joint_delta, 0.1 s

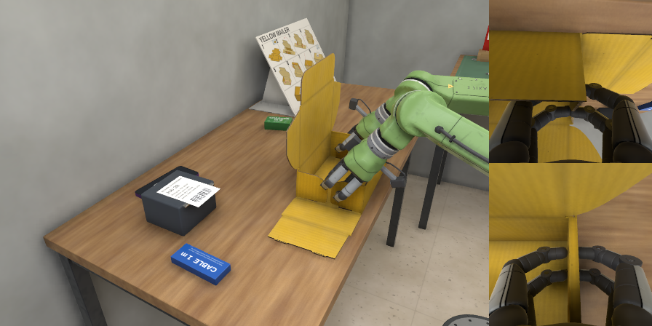R joints -15 -25 53 65 148 66 -89, 567 -115 22, 63 -3 -77, 0 -100 4, 8, tips 19 -11 127, 18 14 127, -18 12 127, -18 -12 127. L joints -17 -8 10 106 145 87 80, 528 106 44, 59 0 -81, 1 100 0, 0, tips 19 9 130, 18 -6 130, -18 -6 128, -18 5 128. Torso joints 692. Base. Camera 322 805 512, 46 -75 -48, -87 -50 -5

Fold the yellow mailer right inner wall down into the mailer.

R496506461493490428554492t500504500i500495499m500494498r500504499 L502503494489504498502501t500494497i500508495m500508496r500492497 T498 B500500500
